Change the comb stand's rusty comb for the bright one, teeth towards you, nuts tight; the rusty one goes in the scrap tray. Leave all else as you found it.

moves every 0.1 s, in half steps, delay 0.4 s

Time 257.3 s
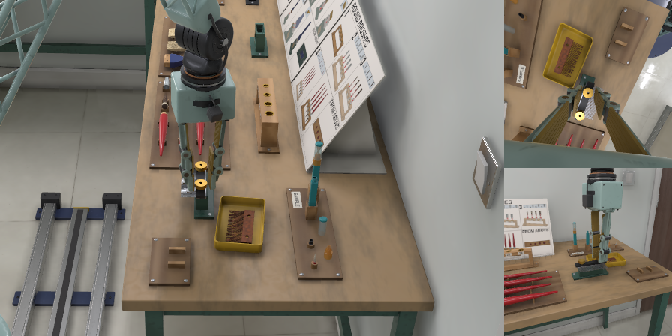C535 R487762616500600500407500463034e447580564

R500500500500418500500
R500500500501426499481
R500500500501452499500
R500500500500488500500
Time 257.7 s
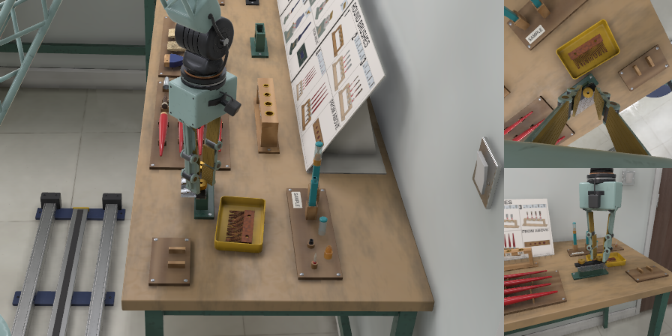C535 R487762616500600500445500416034e447580564

R500500500500532500500
R501500501500566500500
R501500501500582500500
R501500501500584500500
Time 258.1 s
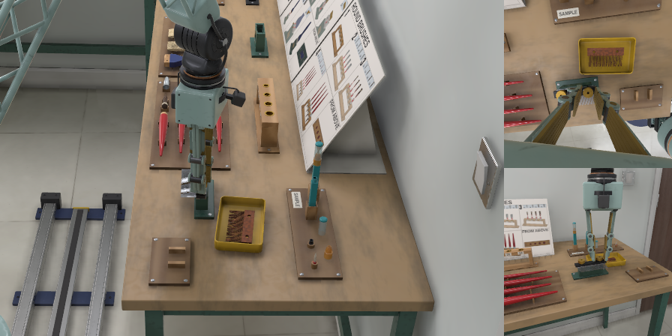C535 R487762616500600500478500402026e447580564

R500500500500584500500
R500500500500582500500
R500500500500582500500
R500500500500582500500
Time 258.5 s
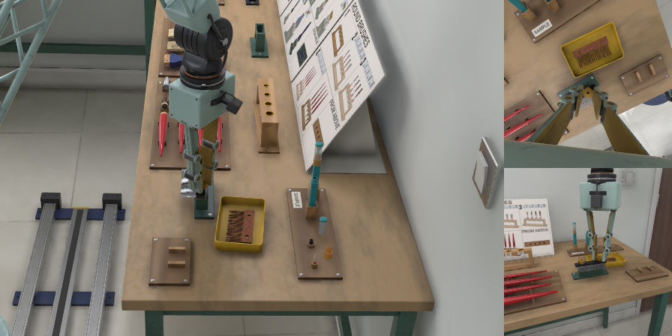C535 R487762616500600500430500428025e447580564

R500500500500582500500
R500500500500582500500
R500500500500582500500
R500500500500582500500
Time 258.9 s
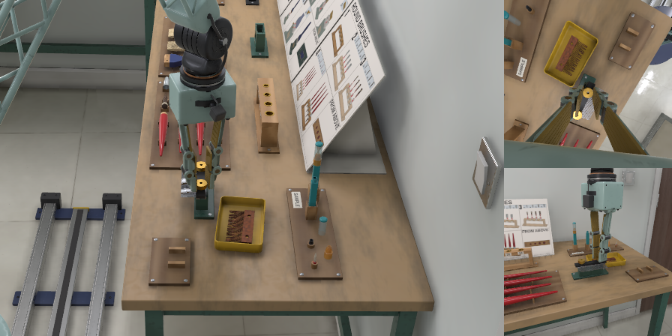C535 R487762616500600500402500483025e447580564

R500500500500582500500
R500500500500582500500
R500500500500582500500
R500500500500582500500
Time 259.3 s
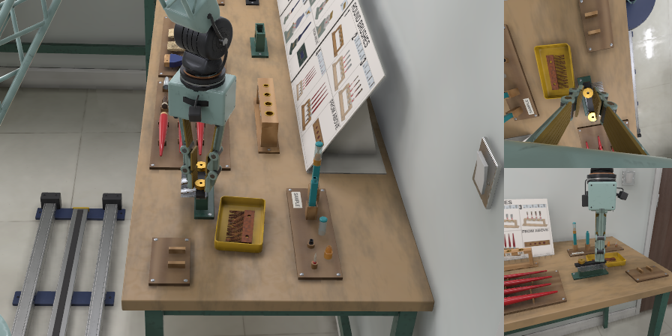C535 R487762616500600500410500543025e447580564

R500500500500582500500
R500500500500582500500
R500500500500582500500
R500500500500582500500
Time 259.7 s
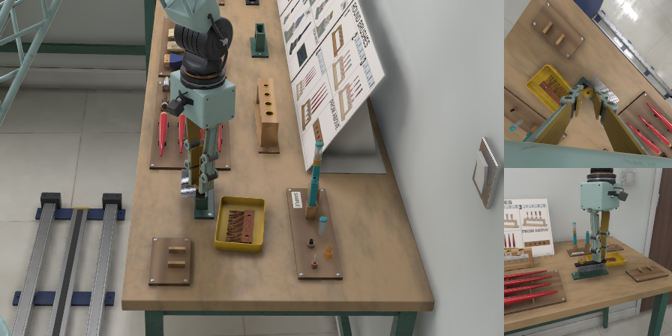C535 R487762616500600500452500588025e447580564

R500500500500582500500
R500500500500582500500
R500500500500582500500
R500500500500582500500
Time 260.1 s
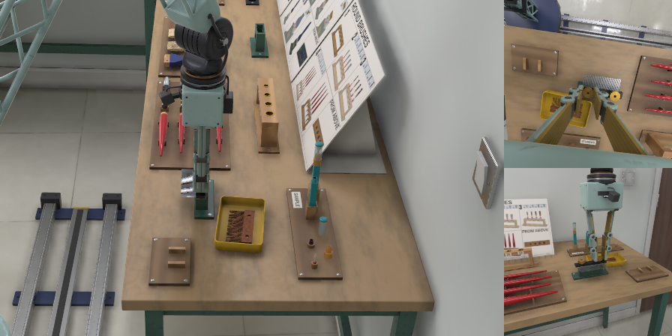C535 R487762616500600500512500599025e447580564

R500500500500582500500
R500500500500582500500
R500500500500582500500
R500500500500582500500
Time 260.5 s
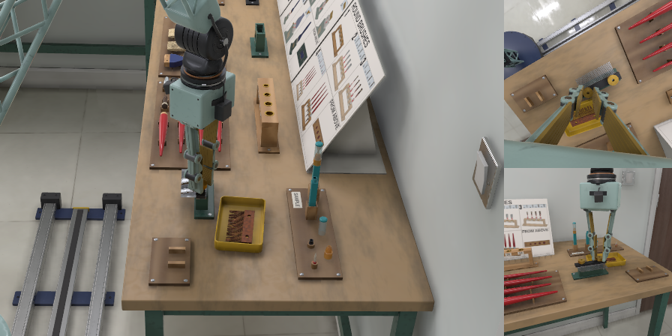C535 R487762616500600500567500574025e447580564

R501500501500582500500
R501500501500582500500
R501500501500582500500
R501500501500572500500
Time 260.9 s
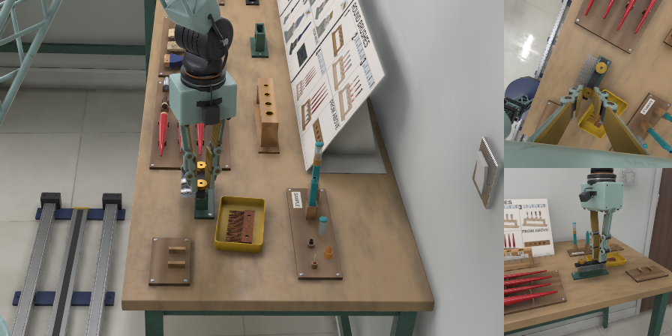C535 R487762616500600500598500521025e447580564

R501500501500542500500
hold
hold
R501500501500494500510
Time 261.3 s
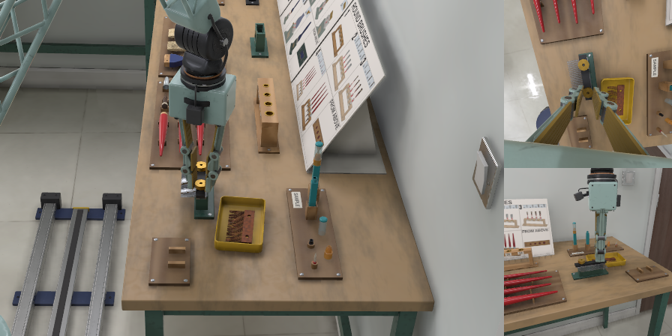C535 R487762616500600500593500463025e447580564

R501500501500486500509
R501500501500460500500
R500500500500432500500
R500500500500418500500
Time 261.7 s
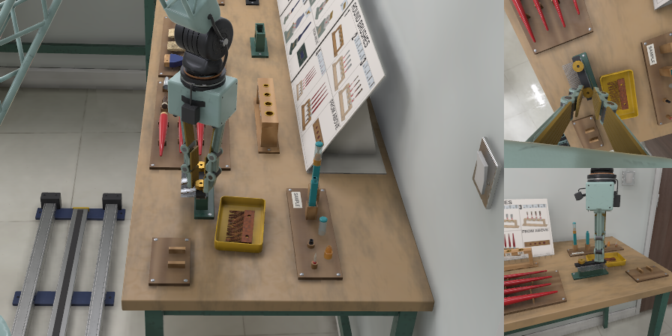C535 R487762616500600500591500459025e447580564

R500500500500416500500
R500500500500418500500
R499500499500418500500
R500500500500418500500
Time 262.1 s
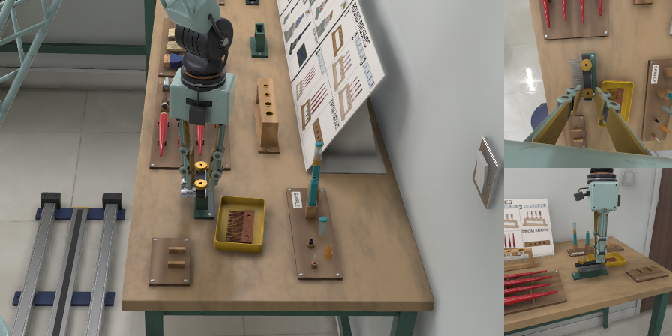C535 R487762616500600500600500500034e447580564

R500500500500418500500
R500500500500420500500
R500500500500418500500
R500500500500418500500
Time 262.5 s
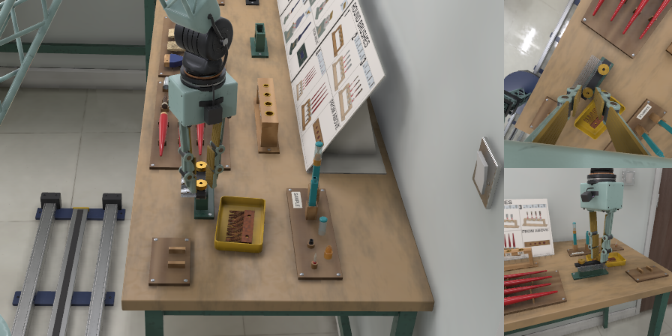C535 R487762616500600500581500559034e447580564

R500500500500418500500
R500500500500420500500
R500500500500420500500
R500500500500418500500
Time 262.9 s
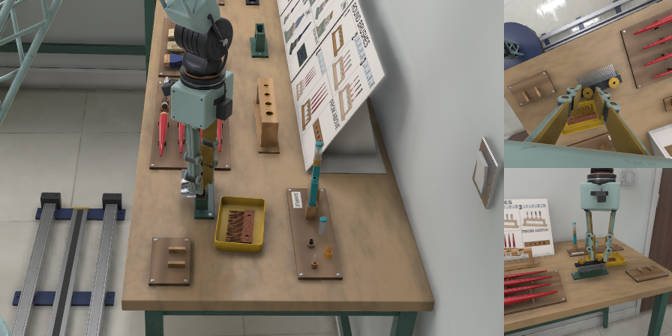C535 R487762616500600500532500595034e447580564

R500500500500418500500
R500500500500418500500
R500500500500418500500
R500500500500418500500
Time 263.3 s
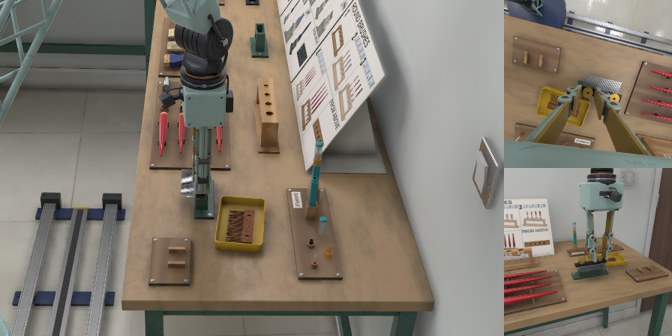C535 R487762616500600500471500596034e447580564

R500500500500418500500
R500500500500420500500
R500500500500420500500
R500500500500418500500
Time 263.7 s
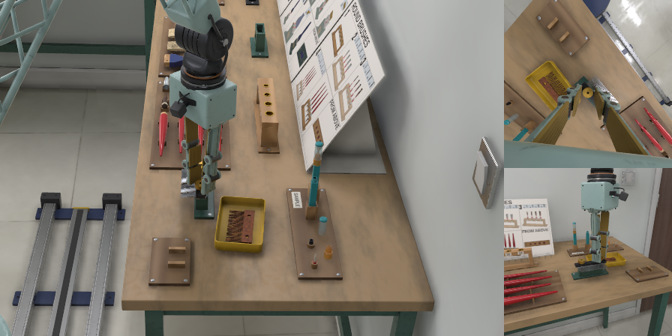C535 R487762617500600500421500561034e447580564

R500500500500418500500
R500500500500418500500
R500500500501418499500
R500500500501418499500
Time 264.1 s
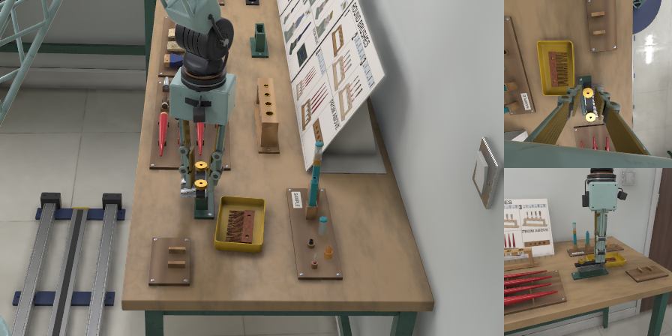C535 R487762617500600500400500505034e447580564

R500500500500420500500
R500500500500420500500
R500500500500418500500
R500500500500418500500
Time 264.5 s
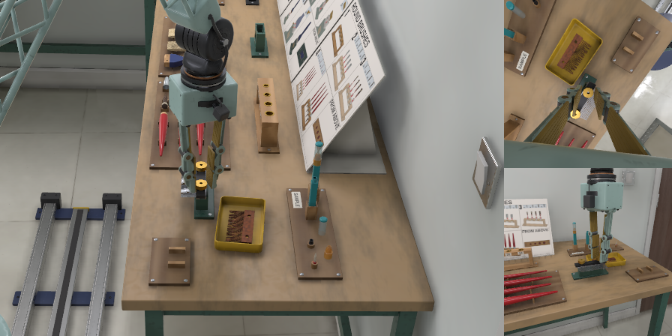C535 R487762616500600501416500446034e447580564

R500500500500420500500
R500500500500418500500
R500500500500418500500
R500500500500418500500
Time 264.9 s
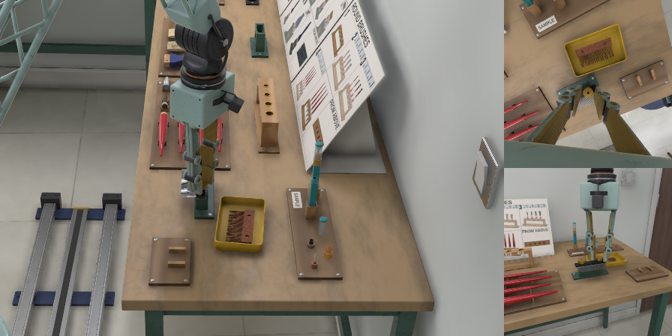C535 R487762617500600500463500407034e447580564

R500500500500418500500
R500500500500420500500
R500500500500436500481
R500500500500464500500
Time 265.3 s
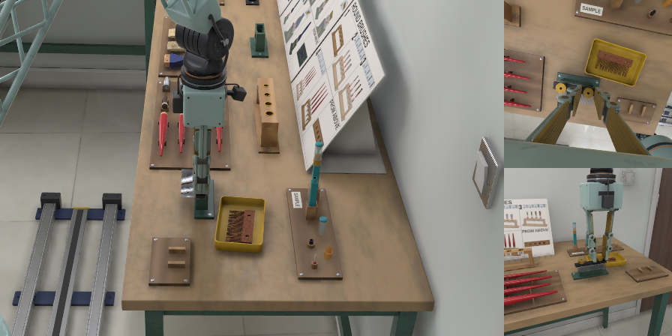C535 R487762617500600500523500403034e447580564

R500500500500486500500
hold
R500500500
hold
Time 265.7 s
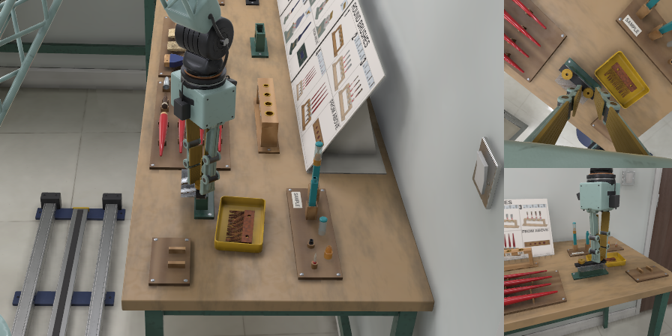C535 R487762616500600500564500423032e447580564

hold
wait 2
R500500500500536500500
R500500500500570500500
R500500500501582499500
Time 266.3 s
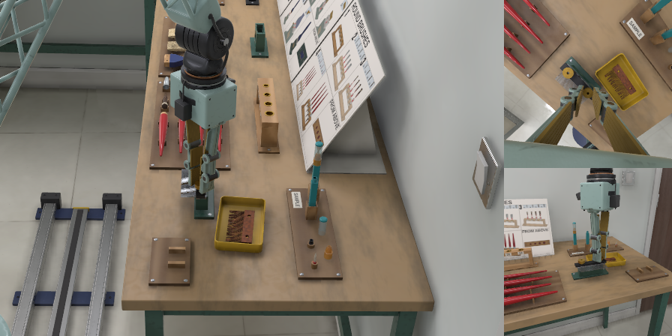C535 R487762616500600500565500424025e447580564

R500500500500582500500
R500500500500582500500
R500500500500582500500
R500500500500584500500
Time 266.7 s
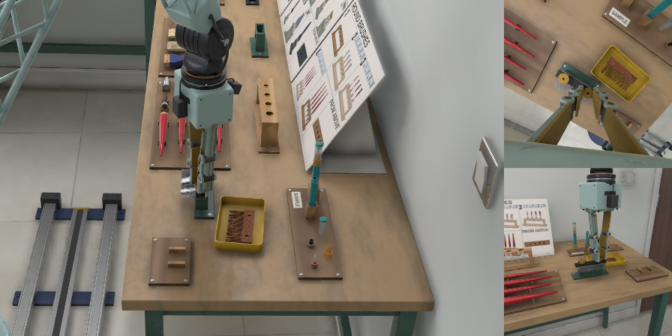C535 R487762616500600500530500404025e447580564

R500500500500582500500
R500500500501584501500
R500500500500584500500
R500500500500582500500
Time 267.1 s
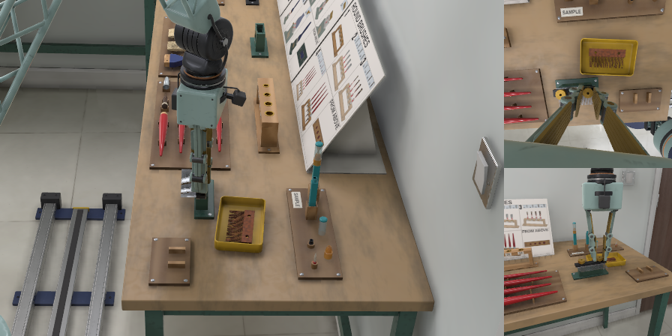C535 R487762616500600500468500405025e447580564

R499500501500580500500
R501500501500578500500
R501500501500580500500
R501500501500580500500
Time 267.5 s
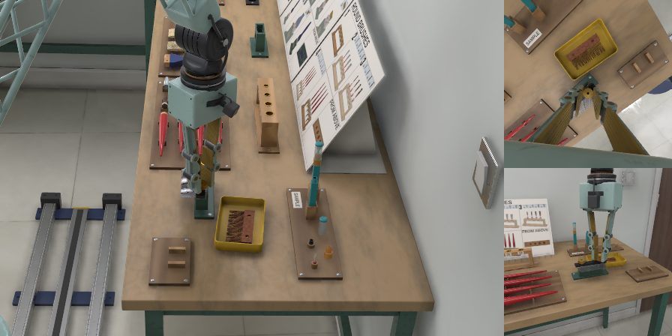C535 R487762616500600500419500442025e447580564

R501500501500578500500
R501500501500578500500
R501500501500580500500
R501500501500580500500
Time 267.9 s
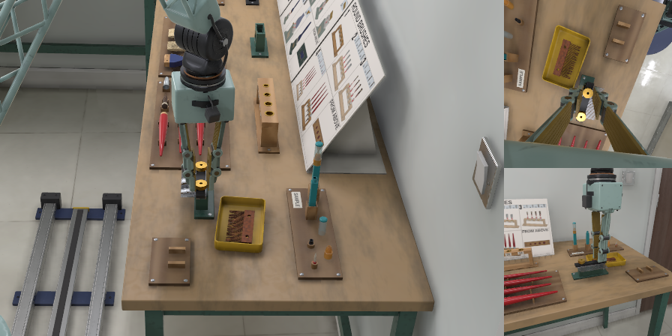C535 R487762616500600500400500498025e447580564

R501500501501580499500
R501500501501580499500
R501500501500580500500
R501500501500582500500
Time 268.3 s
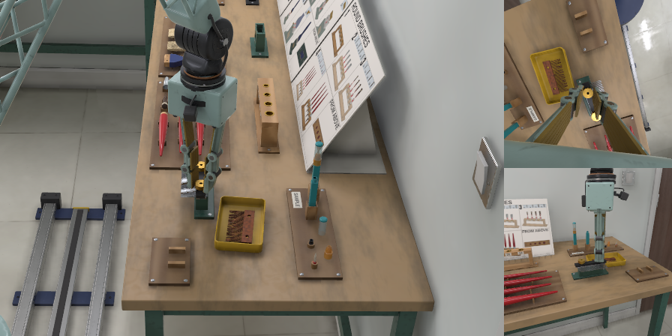C535 R487762616500600500416500555025e447580564

R501500501500582500500
R501500501501582499500
R501500501500582500500
R501500501500584500500
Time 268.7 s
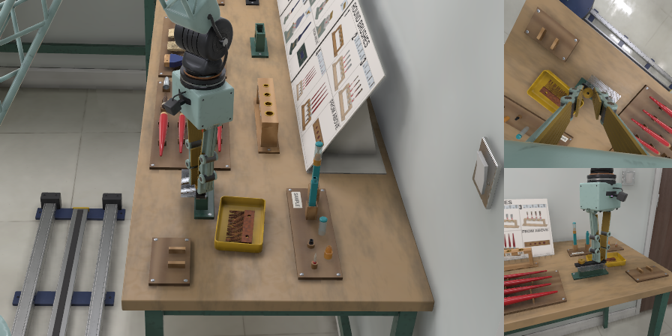C535 R487762616500600500463500593025e447580564

R501500501500584500500
R500500500500582500500
R500500500500582500500
R500500500500584500500
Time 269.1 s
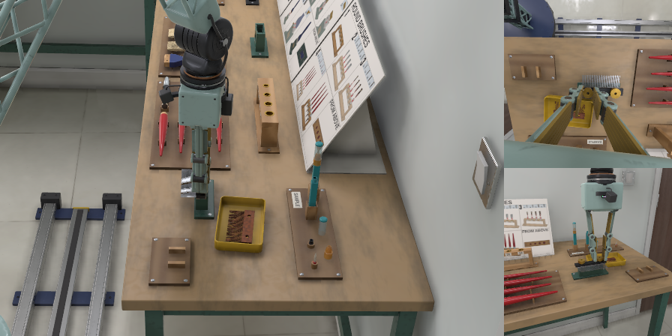C535 R487762616500600500524500597025e447580564

R500500500500586500500
R500500500500586500500
R500500500500586500500
R500500500500582500500
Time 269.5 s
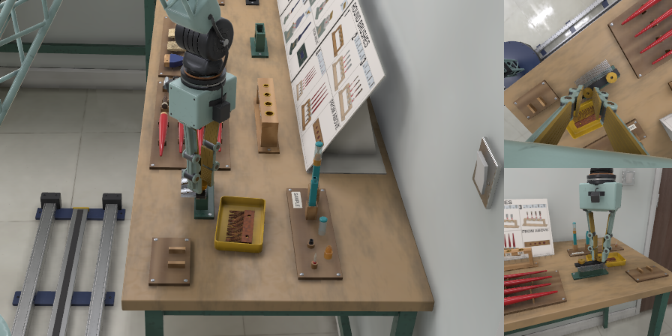C535 R487762616500600500575500566025e447580564

R500500500500576500500
R500500500500572500500
R500500500500564500500
R500500500500552500500
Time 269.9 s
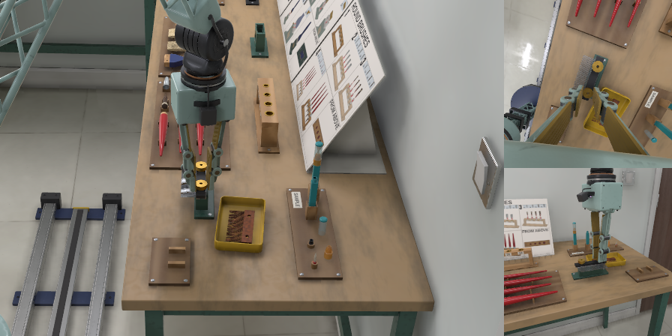C535 R487762616500600500599500510026e447580564

R500500500500540500500
R500500500500528500500
hold
hold
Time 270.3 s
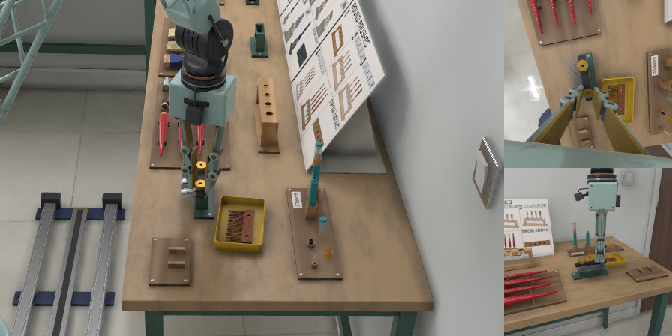C535 R487762617500600500594500465026e447580564

R500500500499502501516
hold
R500500500500502500500
hold
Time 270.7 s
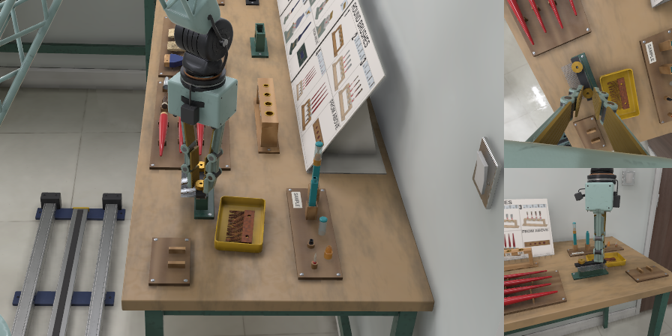C535 R487762617500600500589500454025e447580564

R500498500
R500492500
R499484499
R500476500
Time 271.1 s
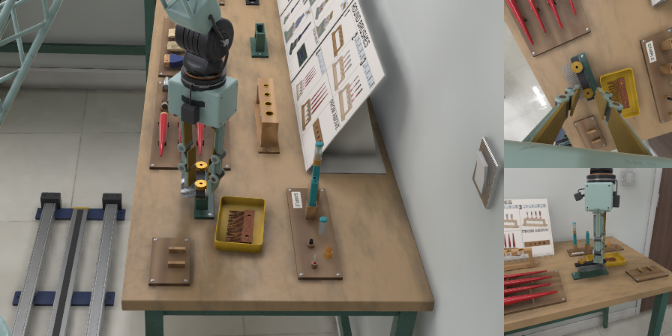C535 R487762617500600500589500454042e447580564

R500472500500500500540
R497458500500488500540
R492444500500472500540
R480430499500464500540
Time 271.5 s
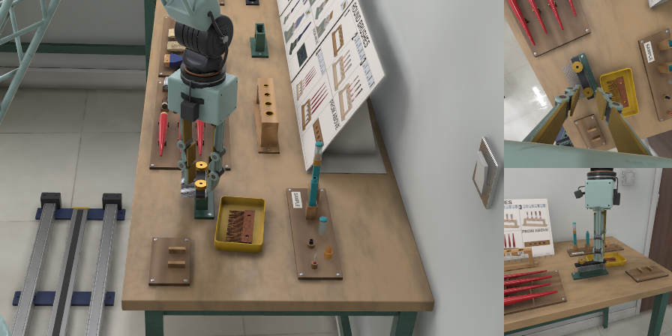C535 R487759616500600500589500453042e446578562

R466428498499462501540
R452434498499464501540
R445448499499464501540
R450466499499462501540
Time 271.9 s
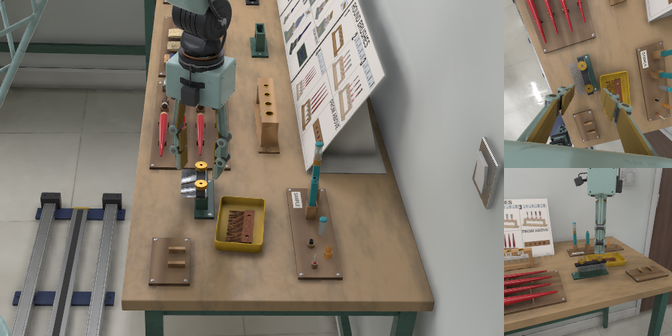C535 R485748616500600501595500469085e440572556

R465480500499464501540
R482490501499476501534
hold
hold
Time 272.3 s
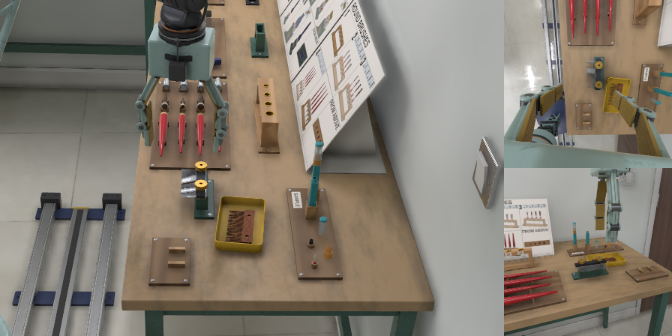C535 R475736616501600500600499497142e429564550

hold
hold
hold
hold
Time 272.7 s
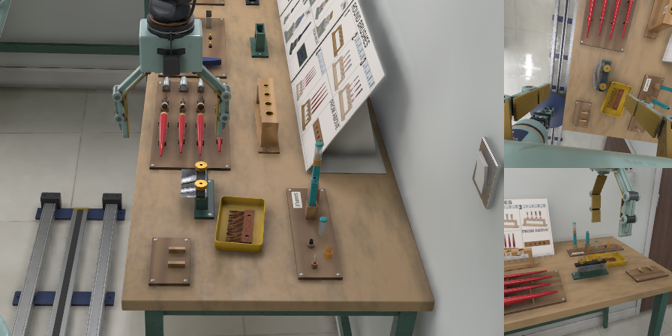C535 R472735616501600500600499508176e428564549

hold
hold
hold
hold
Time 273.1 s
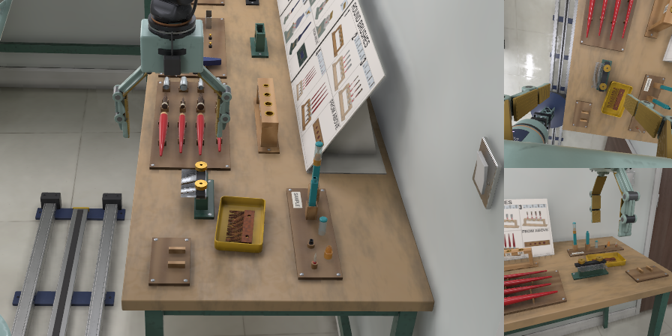C535 R472735616500600500600500507176e428564549

hold
hold
hold
hold
